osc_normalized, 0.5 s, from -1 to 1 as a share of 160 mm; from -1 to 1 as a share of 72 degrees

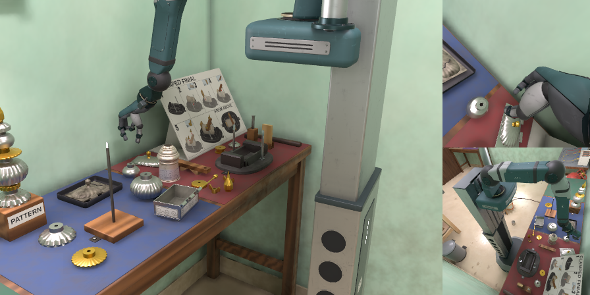R 625 23 121, 0 0 -100, 100 2 0, 21, tips 15 22 124, 15 72 125, 6 43 74. Base. Camera -310 1128 611, 44 -83 -35, -88 -47 1

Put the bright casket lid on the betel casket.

[-0.017, -0.420, -0.008, 0.008, 0.000, -0.103, 0.57, 0.000, 0.000, 0.000, 0.000, 0.000, 0.000, 0.000, 0.000, 0.000, 0.000, 0.000, 0.000]
